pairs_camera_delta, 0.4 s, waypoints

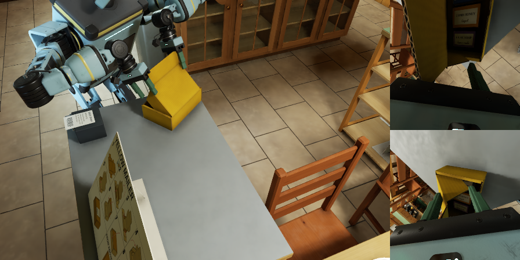R -187 -146 1247, 46 70 54, -83 14 53, 58. L -68 -279 1372, 31 87 39, -61 -13 78, 58. Base. Camera 946, -1 -69 -72

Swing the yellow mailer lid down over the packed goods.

R: position x=-11 y=+13 z=+24 rotation rx=+1.1 ry=-4.7 rz=+4.3 grip=-1 | L: position x=-12 y=+11 z=+21 rotation rx=+4.8 ry=-2.0 rz=+2.0 grip=+1 | base forward=+0 left=+0 turn_left=+0.0
